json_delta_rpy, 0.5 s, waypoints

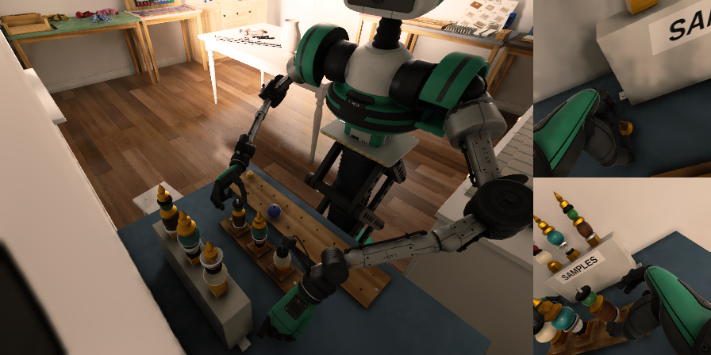R 479 -132 82, 32 88 -34, 94 -35 -1, 57, tips 15 11 125, 24 83 125, 6 82 125, -10 40 66, -21 39 60. L 605 195 18, 6 -26 -96, -99 -13 -2, 22, tips 16 -21 107, 17 -73 108, 6 -44 74, -10 -40 66, -21 -39 60. Base. Camera 797 381 702, -50 -56 -66, -75 66 1

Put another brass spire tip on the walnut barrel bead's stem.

{"right": {"position": {"x": 0.6, "y": -0.8, "z": 0.7}, "thumb": {"thumb_x": -0.1, "thumb_y": -0.2, "thumb_z": 0.0}, "index": {"index_x": 0.0, "index_y": 0.7, "index_z": 0.9}, "middle": {"middle_x": 0.0, "middle_y": 0.1, "middle_z": 0.0}, "ring": {"ring_x": -0.1, "ring_y": 0.1, "ring_z": -0.2}, "little": {"little_x": 0.3, "little_y": -0.1, "little_z": -0.1}}, "left": {"position": {"x": 0.0, "y": 0.0, "z": -22.0}, "rotation": {"roll": 0.0, "pitch": -0.1, "yaw": 0.0}, "grip": 0.15, "thumb": {"thumb_x": 0.5, "thumb_y": -4.2, "thumb_z": -1.0}, "index": {"index_x": 0.1, "index_y": 5.4, "index_z": -1.1}, "middle": {"middle_x": 0.0, "middle_y": -0.3, "middle_z": -0.9}, "ring": {"ring_x": 0.0, "ring_y": 0.0, "ring_z": -1.5}, "little": {"little_x": -0.2, "little_y": -0.3, "little_z": -0.5}}, "base": {"forward": 0.1, "left": 0.1, "turn_left": 0.0}}
